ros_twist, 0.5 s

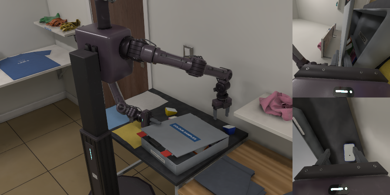R 494 -478 96, 0 1 -100, 90 -45 0, 72. L 169 -254 113, 5 -100 -4, -14 3 -99, 13. Base. Camera -971 -1297 1137, 62 62 -48, 68 -73 -6

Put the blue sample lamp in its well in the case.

right_twist: {linear: {x: 0.017, y: -0.108, z: -0.098}, angular: {x: -0.01, y: 0.01, z: -0.02}}
right_gripper: {position: 0.072}
left_twist: {linear: {x: 0.000, y: 0.000, z: 0.000}, angular: {x: 0.00, y: 0.00, z: 0.00}}
left_gripper: {position: 0.013}
cmd_vel: {linear: {x: 0.000, y: 0.000}, angular: {z: 0.000}}
